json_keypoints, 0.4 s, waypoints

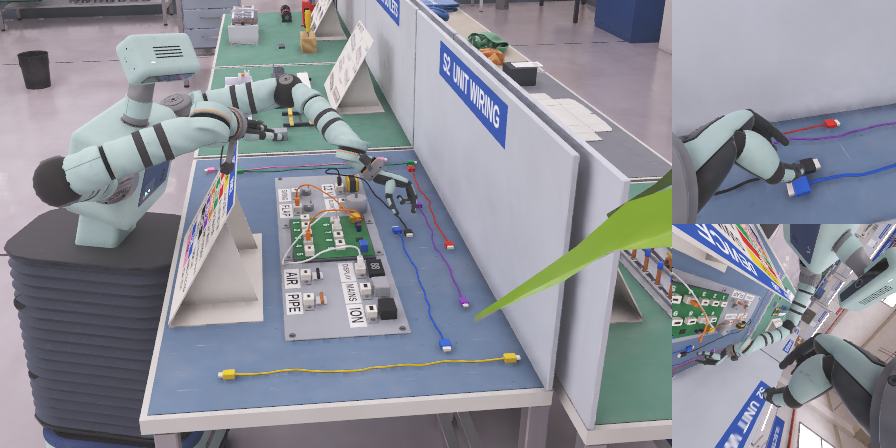R 511 -231 1150, 77 56 -31, -59 80 -4, 20, tips 13 17 104, 13 62 105, 6 37 63. L 755 86 856, 29 -56 -78, -88 -47 1, 20, tips 12 -17 105, 13 -62 106, 5 -37 63. Base. Camera 907 -1742 1660, -16 89 -42, 99 17 -2
{"right": {"points": [418.7, -298.1, 1187.5, 523.1, -247.4, 1151.1, 499.5, -215.5, 1149.4], "thumb": [13.0, 17.0, 104.4], "index": [12.9, 62.1, 105.2], "middle": [5.6, 36.5, 62.5]}, "left": {"points": [720.8, 153.1, 949.9, 737.7, 77.1, 856.5, 772.8, 95.8, 856.1], "thumb": [12.5, -16.8, 104.7], "index": [12.6, -61.6, 105.8], "middle": [5.4, -36.8, 62.8]}, "base": [0.0, 0.0, 0.000]}

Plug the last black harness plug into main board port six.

{"right": {"points": [417.4, -298.5, 1187.8, 521.8, -247.8, 1151.6, 498.3, -216.0, 1149.9], "thumb": [13.3, 16.7, 104.4], "index": [12.8, 62.4, 105.3], "middle": [5.6, 36.6, 62.6]}, "left": {"points": [719.8, 152.1, 946.4, 737.5, 76.4, 853.0, 772.6, 95.1, 852.9], "thumb": [12.6, -16.7, 104.7], "index": [12.6, -62.1, 105.8], "middle": [5.3, -36.8, 62.8]}}
